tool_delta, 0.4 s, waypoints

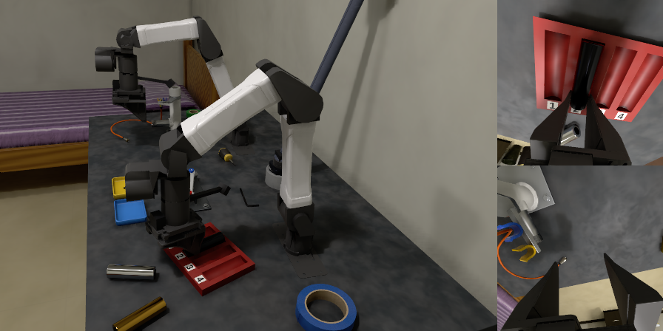R -324 465 1212, -4 100 1, 24 2 -97, 75. L -91 561 667, -3 100 -3, 61 0 -79, 27. Camera 591, 3 47 88, 100 -6 0

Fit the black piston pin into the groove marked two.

L502501498500501500520
